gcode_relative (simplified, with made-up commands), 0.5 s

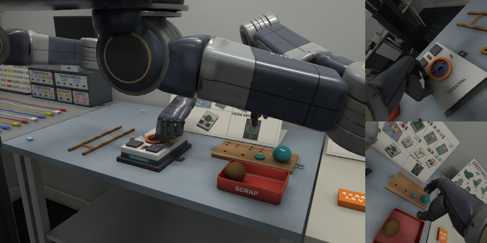R 458 -295 152, 0 0 -100, 100 0 0, 63, tips 15 8 124, 24 85 125, 7 86 126, -10 40 66, -21 40 59. L 421 -54 48, -1 0 -100, 98 -22 -1, 6, tips 18 -30 106, 18 -60 107, 6 -43 74, -10 -40 66, -21 -39 59. Base. Camera -270 -466 382, 83 45 -32, 47 -88 0

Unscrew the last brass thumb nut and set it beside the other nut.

T1 G91 G1 X-0.1 Y0.3 Z0.1
T2 G91 G1 X2.7 Y0.5 Z-0.7 A0.2 B-0.3 C54.2 S0.0
T2 M100 (thumb) 0.3 -2.4 -0.5
T2 M100 (index) 0.3 3.0 -0.3
T2 M100 (middle) 0.0 0.0 -4.1
T2 M100 (ring) 0.1 0.1 -3.6
T2 M100 (little) 0.7 -1.1 -3.5
